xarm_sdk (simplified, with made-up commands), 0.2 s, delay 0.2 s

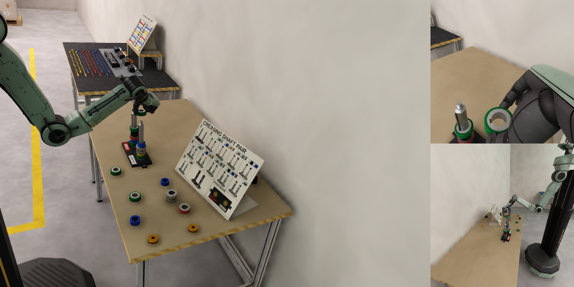R 622 -150 275, 14 46 -88, 95 -30 0, 26, tips 20 25 149, 20 86 150, 8 54 76, -14 52 67. Base. Camera -477 -1008 947, 80 33 -51, 45 -89 13
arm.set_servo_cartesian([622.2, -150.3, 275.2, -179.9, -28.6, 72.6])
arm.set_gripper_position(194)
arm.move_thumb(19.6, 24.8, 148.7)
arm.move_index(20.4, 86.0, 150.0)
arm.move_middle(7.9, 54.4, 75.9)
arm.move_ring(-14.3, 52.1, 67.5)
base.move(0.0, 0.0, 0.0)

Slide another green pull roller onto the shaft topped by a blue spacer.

arm.set_servo_cartesian([625.0, -197.4, 278.8, -179.7, -30.8, 98.0])
arm.set_gripper_position(81)
arm.move_thumb(21.5, 48.4, 143.6)
arm.move_index(23.5, 62.3, 143.9)
arm.move_middle(7.9, 53.6, 76.5)
arm.move_ring(-14.3, 52.2, 67.5)
base.move(-0.1, 0.0, 0.0)
